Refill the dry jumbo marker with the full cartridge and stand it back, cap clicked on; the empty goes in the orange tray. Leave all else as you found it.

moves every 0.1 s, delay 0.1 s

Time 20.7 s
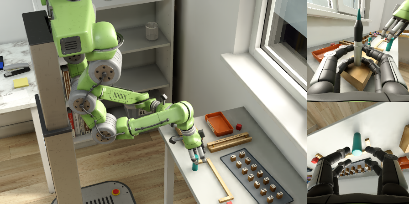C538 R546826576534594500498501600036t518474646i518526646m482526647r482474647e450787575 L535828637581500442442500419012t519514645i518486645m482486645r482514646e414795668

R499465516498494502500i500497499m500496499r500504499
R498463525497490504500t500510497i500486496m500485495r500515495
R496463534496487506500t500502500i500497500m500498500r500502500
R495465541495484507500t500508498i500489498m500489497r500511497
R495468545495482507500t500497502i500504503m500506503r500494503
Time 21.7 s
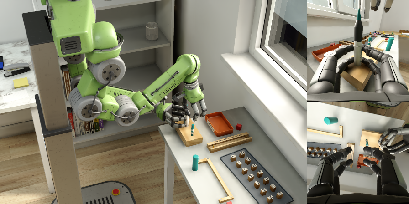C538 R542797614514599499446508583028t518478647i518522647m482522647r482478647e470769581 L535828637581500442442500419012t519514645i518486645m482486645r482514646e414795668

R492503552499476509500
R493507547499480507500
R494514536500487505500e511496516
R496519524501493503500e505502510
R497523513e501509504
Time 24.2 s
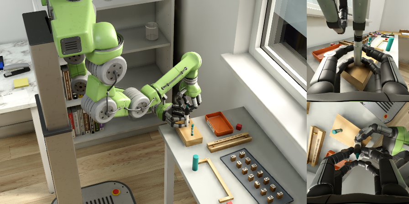C538 R538813640500600500420500559012t518486645i518513644m482505641r482495641e479769593 L535828637581500442442500419012t519514645i518485646m482486645r482514646e414795668

R498499500500486500500t501530483i500460474m500470480r500530480
R495499502500463500500
R491499502500446500500 Lt499471482m500541474r500458469
R490499501500440500500
R491499500500452500500
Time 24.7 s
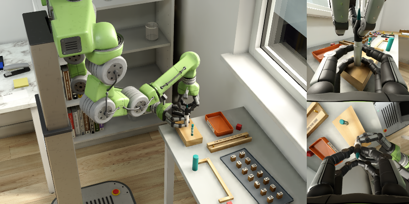C538 R536813641500600500400500509011t520487645i518514645m482505641r482495641e478767593 L535828637581500442442500419012t518514645i518486645m482486645r482514646e414795668

R496499499500475500500
hold
hold
hold
R496499498500478500500t499526485i501462476m500473482r500527482
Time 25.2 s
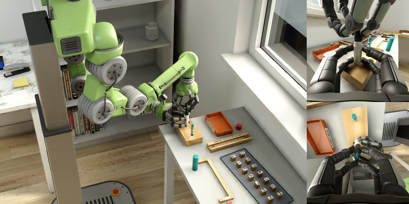C538 R534813641500600500403500476011t520487645i518514645m482505641r482495641e476765592 L535828637581500442442500419012t518514645i518486646m482485646r482514645e414795668

R493499496500456500500t499525487i501464479m500474484r500526484
R492499495500446499500t499524488i501465480m500476485r500524485
R493499494500445499500t499523488i501466481m500477486r500523486e494500495 Le500499500
R494499493500445500500i501467481e495503495
R496499492500444500500t499522489i501467482m500478487r500522487e496502495
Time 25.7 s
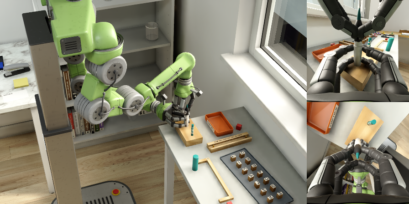C538 R532813639500600500448500414011t519487645i518514645m482505642r482495642e474763590 L535828637581500442442500419012t518514645i518486646m482485646r482514645e414795668

R498499491500444500500i501467482e497502496
R499499491500444500500i501468482e497501496
R501499491500445500500i501468482r500521487e499500497
R502499492500445500500t500522489i501468482m500479487e499499498
R504499493500445500500i501468483e501499498
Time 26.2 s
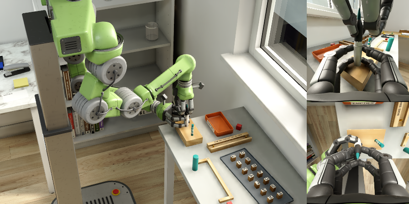C538 R531813634499600500543501410011t518486645i518514645m482505642r482495642e472764587 L535828637581500442442500419012t518514645i518486646m482485646r482514645e414795668

R504499494500448499500t500517492i501475488m500484491r500516491
R503499496500466499500t500506498i500491497m500494498r500506498
Rt500499500i500501500m500501500r500499500
R499500499500498500500t500499500r500499500
R499500500t500499499i500502499m500501499r500499499
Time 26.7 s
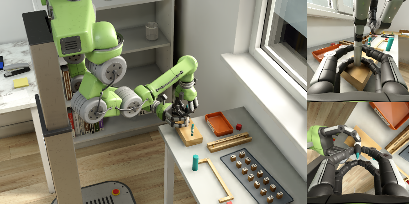C538 R533813632500600500586500449015t518484646i518516646m482507643r482493643e472763587 L535828637581500442442500419012t518514645i518486646m482485646r482514645e414795668

hold
R499500500500504500500t500498500i500501500m500501500r500499500
R496499502500524500500t500497500i500502500m500502500r500498500
R494499505500546500500r500498500
R494499507500558500500t500499500m500505501r500495501
R495500508500560500500t500499501i500502501m500507503r500493503
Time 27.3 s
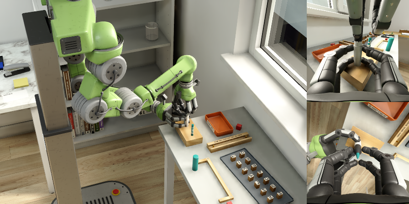C538 R532813633500600500566500424020t518481646i518518645m482509642r482491642e472765587 L535828637581500442442500419012t518514645i518486646m482485646r482514645e414795668

R497499508500561500500i500502501m500509503r500491503
R499500509500561500500t500498501i500502501m500508503r500492503
R501500509500561500500m500506502r500494502
R503499508500561500500
R505499506500560500500i500501501m500502501r500498501
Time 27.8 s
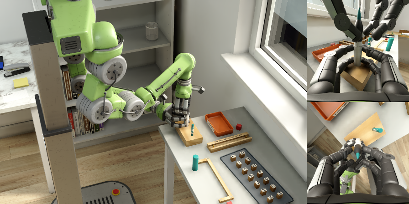C538 R531813638500600500464500407024t518480647i518520646m482519646r482481646e474770590 L535828637581500442442500419012t518514645i518486646m482485646r482514645e414795668

R506499505500560500500
R507500504500561500500e507503505
R508499503501561500500e507500504
R508499500500560500500e506499503
R508500498500560500500e505500502
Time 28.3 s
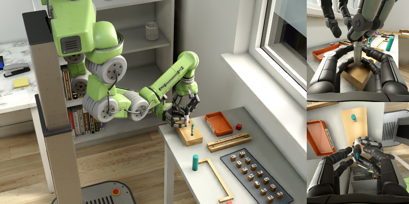C538 R535813641500600500401500488026t518479647i518521647m482521647r482479647e478773593 L535828637581500442442500419012t518514645i518486646m482485646r482514645e414795668

R508500496500561500500e504500501
R507499495500561500500e503499500
R506499493500560500500e502500499
R504500491500560500500e500500498
R502500490500560500500e499501496
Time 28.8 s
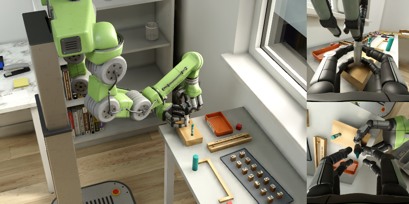C538 R539813639500600500442500582026t518479647i518521647m482521647r482479647e481773594 L535828637581500442442500419012t518514645i518486646m482485646r482514645e414795668

R500499491500561500500e498501496
R499499491500561500500e497501496
R497499491500561500500e496500495
R495500492500560500500e495500494 Lt501471483r499458470
R493500493500560500500e494500494
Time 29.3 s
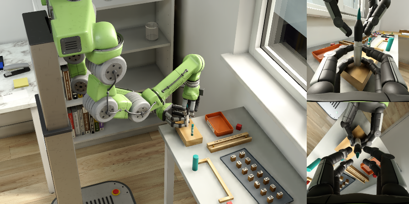C538 R539813634500600500545500589026t518479647i518521647m482521647r482479647e479773591 L535828637581500442442500419012t518514645i518486646m482485646r482514645e414795668

R492500494500561500500e494502495
R491499496500557500500e494505496
R494500498500536500500
R497499499500514500500
hold
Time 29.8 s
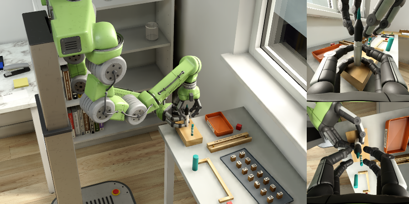C538 R536813632500600500599500515026t518479647i518521647m482521647r482479647e476775589 L535828637581500442442500419012t519514645i518486646m482485646r482514645e414795668

hold
R499500500500500500500t501503500i500496500m500497500r500503500
Rt501505500i500494500m500495500r500505500
hold
Rt500505500i500494500m500495500r500505500
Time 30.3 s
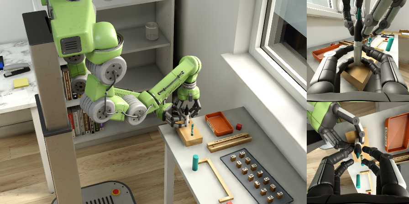C538 R536813632500600500599500513019t519483647i518517647m482518647r482482647e476775589 L535828637581500442442500419012t519514645i518486646m482485646r482514645e414795668

Rt500505500i500497500m500495500r500505500
Rt499500500i500499499m500495500r500505500
Rm500495500r500505500
Rm500495500r500505500
Rm500495500r500505500
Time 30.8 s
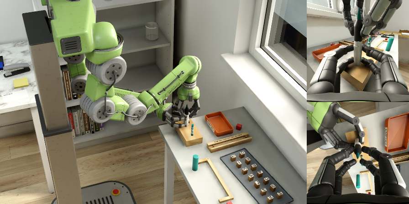C538 R536813632500600500599500513017t518484647i518516647m482511647r482489647e476775589 L535828637581500442442500419012t519514645i518486646m482485646r482514645e414795668

Rm500495500r500505500
Rt501502499i500498499m500498499r500502499
Rt501511496i500485494m500487493r500513493
Rt500520491i500473487m500475485r500525485
Rt500524488i500465481m500469479r500531479
R500499500500496500500i500466481
R503499501500476500500t500518492i500474487m500477487r500523487
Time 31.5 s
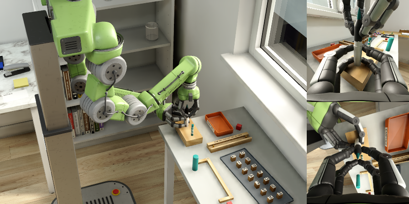C538 R536813632500600500599500513012t518487646i518514646m482505645r482495645e476775589 L535828637581500442442500419012t519514645i518486646m482485646r482514645e414795668

R506499502500454500500t500511495i500483493m500486493r500514493
R507499503500442500500m500485493r500515493
R506499505500440500500t500514493i500479490m500482490r500518490
R505499507500440499500t500517493i500475488m500478488r500522488
R503499508500439499500t500519491i500472486m500475485r500525485e502487503 Le500500501
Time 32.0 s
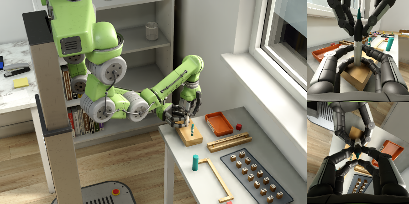C538 R539813633499600500563501577012t519486646i518514646m482505645r482495645e478771591 L535828637581500442442500419012t519514645i518486646m482485646r482514645e414795668

R501499508500439500500t499521489i501469483m500472482r500528482e501487503
R499499508500439500500t499524488i501466481m500470480r500530480e501487503 Le501499500
R498499508501440500500i501467481
R495499508500440500500t500523488i501467481
R494499507500440500500i501466480
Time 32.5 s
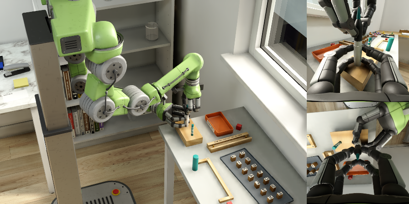C538 R539813638500600500462500592011t518487646i518514646m482505645r482495645e479765592 L535828637581500442442500419012t519514645i518485646m482486646r482514645e414795668

R492499506500439500500
R491499504500439500500
R490499502500439500500e495499498
R490499500500440500500e494504497
R490499498500440500500e494503496
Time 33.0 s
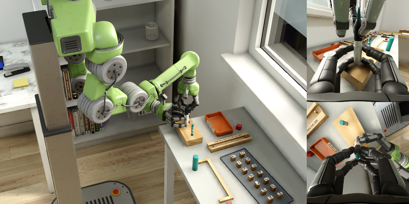C538 R536813640500600500400500509011t518487646i518514646m482505645r482495645e477761592 L535828637581500442442500419012t519514645i518485646m482485646r482514645e414795668

R491499496500439500500e494502495
R492499495500439500500e494504495
R493499493500440500500e495504495
R494499492500440500500e495504495 Le500500500
R497499491500439500500i501467480e496501495
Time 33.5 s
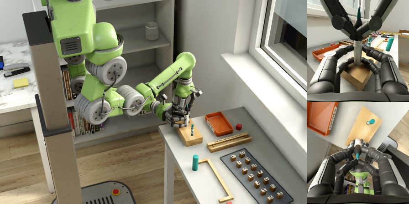C538 R532813639500600500445500417011t518487646i518514646m482505645r482495645e474763590 L535828637581500442442500419012t519514645i518486645m482485646r482514645e414796668

R498499490500439500500i501467480e497501495
R500499490500440500500i501467480e498502496
R502499491500439500500i501467481e499500497
R504499492500439500500i501467481e501499498
R505499493500443500500t500518492i501474487m500476486r500524486e501497499
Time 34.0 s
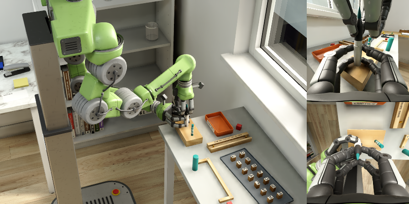C538 R532813634500600500547500412011t519487646i518514646m482505645r482495645e472764587 L535828637581500442442500419012t519514645i518486645m482485646r482514645e414796668

R503499495500463500500t500506497i500490496m500491496r500509496
Rt500499500i500501500m500501500r500499500
Rt500499500i500501500m500501500r500499500
Rt500499500i500502500m500501500r500499500
R499499500500500499500t500498500i500502500m500502500r500498500
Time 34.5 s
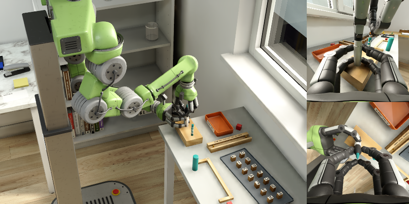C538 R533813632499600500586501449015t519484646i518516646m482507646r482493646e473763587 L535828637581500442442500419012t519514645i518486646m482485646r482514645e414795668

Rt500496499i500503499m500503499r500497499
hold
Rt500499500i500502500m500506500r500494500
Ri500500501m500508501r500492501
R499500500500504500500t500499501i500502501m500510502r500490502
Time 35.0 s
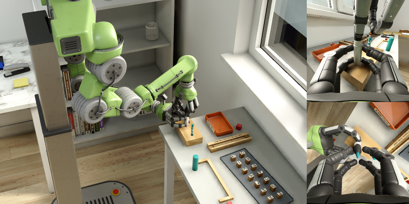C538 R533813632500600500586500449022t519481646i518519646m482510645r482490645e472763587 L535828637581500442442500419012t519514645i518486646m482486646r482514645e414795668

R497500502500524500500m500508501r500492501
R494499504500545500500
R494499506500557500500t500499500
R495500508500559500500
R497500509500559500500
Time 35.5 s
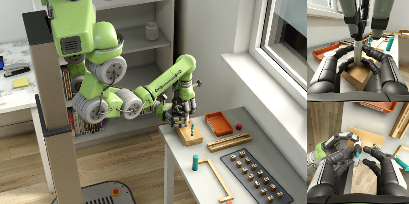C538 R532813634500600500549500413025t519480647i518520647m482520646r482480646e472766587 L535828637581500442442500419012t519514645i518486646m482485646r482514645e414795668

R499500509500559500500
R501499508500560500500
R502499508501560500500
R504499507501559500500
R506500506500559500500e508504507
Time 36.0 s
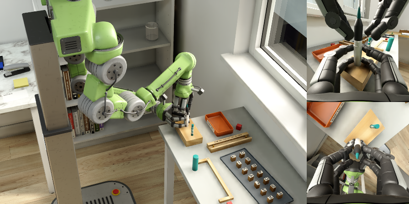C538 R532813639500600500447500415025t519479647i518521647m482521646r482479646e475772591 L535828637581500442442500419012t519514645i518486646m482486646r482514645e414795668

R507500504500559500500e507499506
R507499502500559500500e506498504
R508499500500560500500e507500504
R508500498500560500500e507500503
R508500497500559500500e506500502
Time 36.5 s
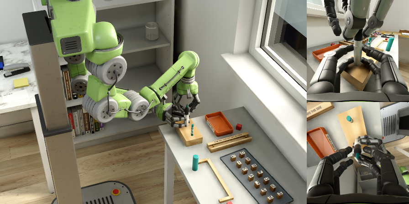C538 R536813641500600500400500504025t519479647i518521647m482521646r482479646e479772594 L535828637581500442442500419012t519514645i518486646m482485646r482514645e414795668

R507499495500559500500e505501500 Le500499500
R506499494500560500500e502500499
R505499493500560500500e500499498
R503500491500559500500e500500496
R501500490500559500500e498501496
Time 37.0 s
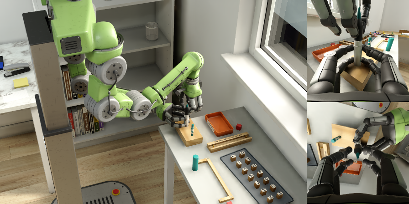C538 R539813638500600500455500589025t519479647i518521647m482521646r482479646e481772594 L535828637581500442442500419012t519514645i518486646m482485646r482514645e414795668

R499500490500560500500e497501495
R497499491500560500500e496501495
R495499492500559500500e495501495
R494499493500559500500e494500494
R493500494500560500500e493498494 Le501500500
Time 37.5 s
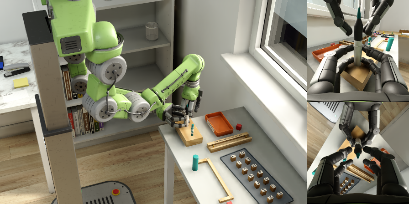C538 R539813634500600500556500583025t519479647i518521647m482521646r482479646e479773591 L535828637581500442442500419012t519514645i518486646m482485646r482514645e414795668

R492500495500556500500e493500495
R494500497500536500500
hold
R499500500500502500500
hold
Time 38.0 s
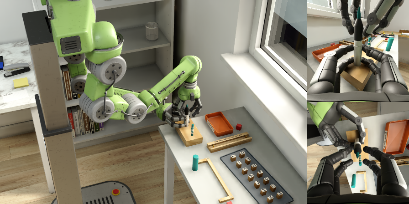C538 R536813632500600500597500523025t519479647i518521647m482521646r482479646e477773589 L535828637581500442442500419012t519514645i518486646m482485646r482514645e414795668

hold
Rt500503500i500497500m500498500r500502500
Rt500505500i500495500m500495500r500505500
Ri500495500
Rt500505500i500495500m500495500r500505500
Rt500505500i500495500m500495500r500505500
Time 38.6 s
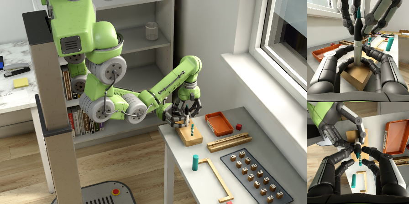C538 R536813632500600500597500523017t519484647i518517647m482517646r482483646e476773589 L535828637581500442442500419012t519514645i518486646m482485646r482514645e414795668

Rt499500500i500499500m500495500r500505500
Rm500495500r500505500
Rt500499499m500495500r500505500
Rm500495500r500505500
Rm500495500r500505500
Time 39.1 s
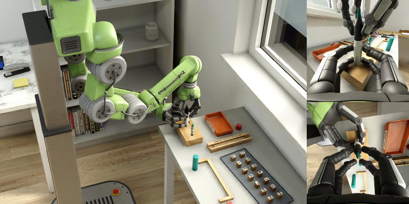C538 R536813632500600500597500523017t518483647i518516647m482510647r482490647e477773589 L535828637581500442442500419012t519514645i518486646m482485646r482514645e414795668

Rm500495500r500505500
Rt500505499i500491497m500493497r500507497
Rt500515494i500478490m500481489r500519489
Rt500523489i500467482m500471480r500529480
R500499500500496500500t500523488i500466480m500469479r500531479
R503499501500477500500t500524488i500465480
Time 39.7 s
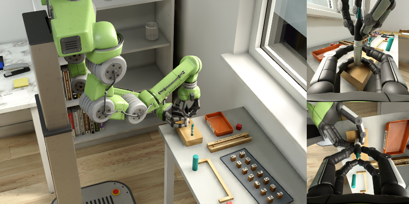C538 R536813632500600500597500524012t519486646i518514646m482505645r482495645e477773589 L535828637581500442442500419012t519514645i518486646m482485646r482514645e414795668

R505499503500455500500t500518492i500473486m500477486r500523486
R506498505500443500500t500514494i500478490m500482490r500519490
R505499506500441500500t500516493i500475488m500478488r500522488
R504499507500441499500t500519491i500472485m500475485r500525485
R502499508500441499500t500521489i500469482m500472482r500528482
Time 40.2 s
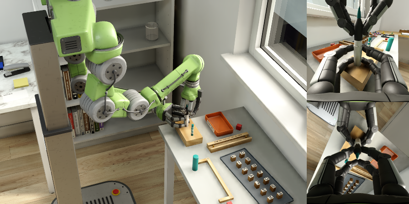C538 R539813634500600499547501588012t519486646i518514646m482505645r482495645e478769591 L535828637581500442442500419012t519514645i518486646m482485646r482514645e414795668

R500499508500440500500t500524488i500466480m500469479r500531479e501486503 Le501501500
R498499508500440500500
R496499508500441500500
R495499508500441500500
R493499506500441500500 Lt499471483i501541473m501541473r501458469
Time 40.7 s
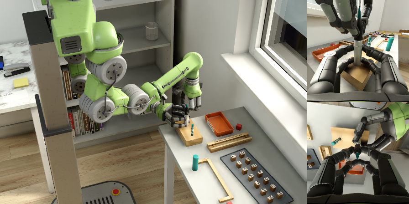C538 R539813639500600500446501584011t519486646i518513646m482505645r482495645e479764592 L535828637581500442442500419012t519514645i518486645m482485646r482514645e414795668

R492499504500440500500
R491499503500440500500e496499499
R490499501500441500500e496502498
R490499499500441500500e495503497
R491499498500441500500e495503496
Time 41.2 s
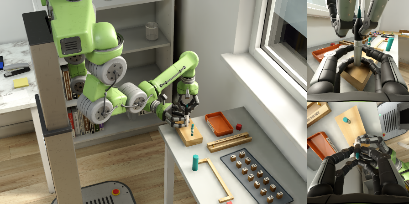C538 R535813641500600500400500494011t519486646i518513646m482505645r482495645e477762592 L535828637581500442442500419012t518514645i518486646m482485646r482514645e414796668

R492499496500440500500e495505496 Le500500500
R492499494500440500500e494503495
R493499493500441500500e495502495
R495499492500441500500e495502495
R497499491500440500500e496502495
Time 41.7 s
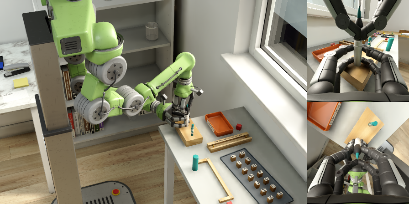C538 R531813638500600500456500410011t519486646i518513646m482505645r482495645e473763589 L535828637581500442442500419012t518514645i518486646m482485646r482514645e414795668

R499499490500440500500e497501496
R501499491500440500500e498501497
R502499491500440499500e499501498
R504499492500441499500e500498498
R505499494500445500500t499518492i501473487m500476486r500524486e502497499
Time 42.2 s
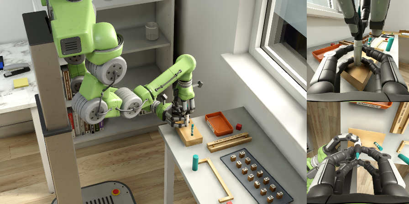C538 R532813634500600500558500418011t519486646i518513646m482505645r482495645e472764587 L535828637581500442442500419012t518514645i518486646m482485646r482514645e414796668

R504499496500464500500t500506498i500490497m500491496r500509496e503499501
R501499499500485500500t500499500i500501500m500501500r500499500e501501500
Ri500501500m500501500r500499500
Rt500499500i500502500m500501500r500499500
Rt500498499i500501499m500502499r500498499
Rt500496499i500503499m500503499r500497499
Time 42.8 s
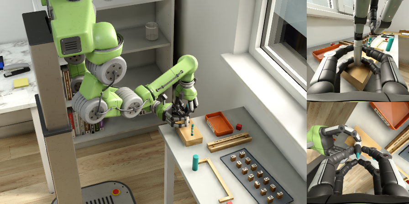C538 R533813632500600500586500449017t519484646i518516647m482507646r482493646e473764587 L535828637581500442442500419012t518514645i518486646m482485646r482514645e414796668

hold
Rt500499500m500503500r500497500
R499499499t500501501i500500501m500508501r500492501
R499499499500504500500t500499501i500502500m500510501r500490501
R496500502500523500500m500509501r500491501
R494500505500543500500i500502500m500506501r500494501
